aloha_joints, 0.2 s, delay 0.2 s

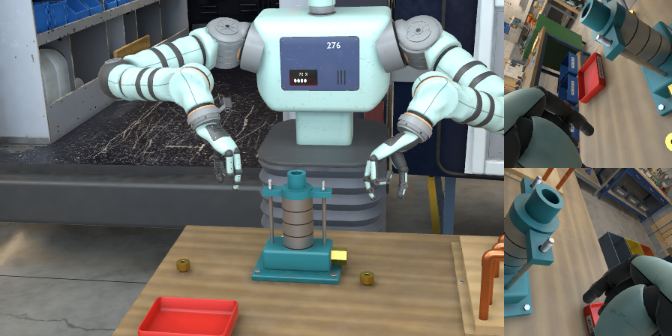R joints 67 58 -55 104 94 -70 35, 521 -133 189, -1 1 -100, 73 69 0, 27, tips 13 12 104, 13 67 105, 5 36 62. L joints 48 49 -29 103 90 -80 0, 540 170 181, 27 5 -96, -44 90 -7, 26, tips 13 -13 104, 13 -65 105, 5 -37 62. Torso joints 302. Base. Camera 1831 191 673, -93 -19 -32, -19 98 -4
[0.832, 0.861, -0.504, 1.791, 1.571, -1.395, -0.004, 0.32, 0.013, -0.013, 0.104, 0.013, -0.065, 0.105, 0.005, -0.037, 0.062, 1.162, 1.015, -0.952, 1.807, 1.635, -1.229, 0.610, 0.33, 0.013, 0.012, 0.104, 0.013, 0.067, 0.105, 0.005, 0.036, 0.062, 0.302, 0.000, 0.000, 0.000]

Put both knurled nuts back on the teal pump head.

[0.812, 0.807, -0.559, 1.798, 1.360, -1.393, 0.352, 0.32, 0.013, -0.012, 0.104, 0.013, -0.065, 0.105, 0.005, -0.037, 0.063, 0.990, 1.026, -0.878, 1.615, 1.880, -1.163, -0.068, 0.31, 0.013, 0.014, 0.104, 0.013, 0.066, 0.105, 0.006, 0.036, 0.063, 0.302, 0.000, 0.000, 0.000]
